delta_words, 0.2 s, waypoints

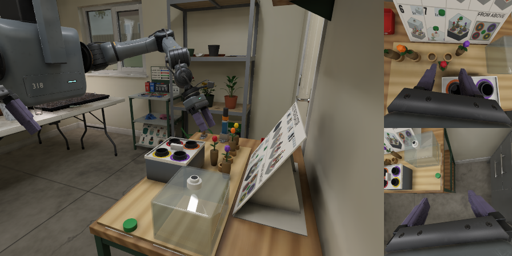R -351 150 380, 49 87 3, -22 15 -96, 94. L 59 256 791, 45 85 -28, -53 0 -85, 54. Base. Camera 436, 0 32 95, 100 0 0

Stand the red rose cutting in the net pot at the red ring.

R right 0 L right 26 down 1 near 4 tipnear 1 ccw 5 tipright 2 B500500500
